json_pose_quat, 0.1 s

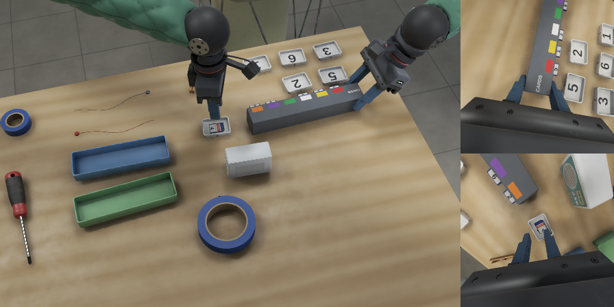R 624 -242 882, 6 5 -100, 96 -29 5, 27. L 625 66 849, 5 -57 -82, -100 -9 0, 45. Camera 1322 -334 1779, -54 9 -84, 19 98 -1
{"right": {"position": [0.624, -0.242, 0.882], "rotation": [0.000, 0.802, 0.597, 0.040], "gripper": 0.027}, "left": {"position": [0.625, 0.066, 0.849], "rotation": [0.201, 0.705, -0.643, 0.222], "gripper": 0.045}}

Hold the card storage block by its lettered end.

{"right": {"position": [0.617, -0.231, 0.881], "rotation": [-0.005, 0.843, 0.534, 0.064]}, "left": {"position": [0.624, 0.065, 0.849], "gripper": 0.005}}
